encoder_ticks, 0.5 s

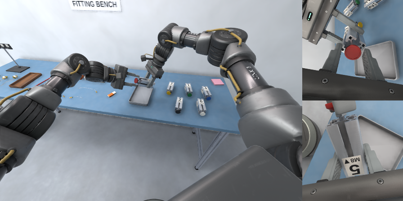R joints 102 34 -105 65 -67 32 35, 660 -268 980, 8 44 -89, 100 2 10, 40. L joints 82 -9 -62 39 -58 14 -31, 656 -199 1023, 6 -87 -50, -26 47 -84, 40. Torso joints 696. Camera 125 -36 1397, 65 -31 -69, -43 -90 0
3208,2434,855,2784,1285,2411,2449,40,2981,1947,1346,2487,1389,2202,1701,40,696

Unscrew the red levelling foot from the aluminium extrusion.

3209,2435,856,2785,1285,2411,2450,0,3039,1995,1100,2597,1586,2324,1112,40,696
